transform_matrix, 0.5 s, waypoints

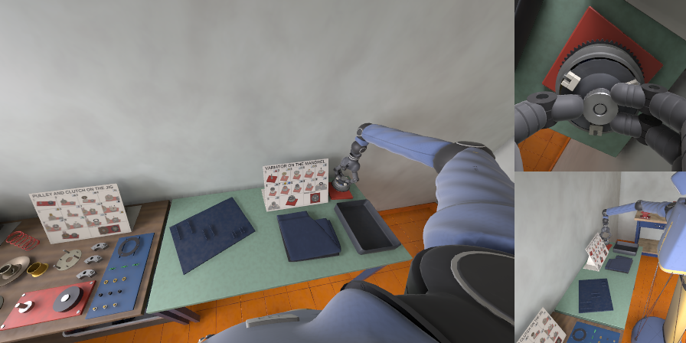R 727 -809 904, -1 -1 -100, 95 32 -1, 24, tips 0 -26 159, 15 19 160, -15 21 160. Base. Camera 136 -35 1735, 69 -21 -69, -29 -96 -1
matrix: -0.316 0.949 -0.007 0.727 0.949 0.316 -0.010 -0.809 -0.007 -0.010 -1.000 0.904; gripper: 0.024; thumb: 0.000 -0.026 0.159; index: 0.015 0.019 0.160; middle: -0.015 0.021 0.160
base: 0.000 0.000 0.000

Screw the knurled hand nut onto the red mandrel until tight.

matrix: 0.634 0.773 -0.008 0.727 0.773 -0.634 -0.010 -0.810 -0.013 0.000 -1.000 0.904; gripper: 0.009; thumb: 0.000 -0.020 0.157; index: 0.015 0.014 0.159; middle: -0.015 0.015 0.158
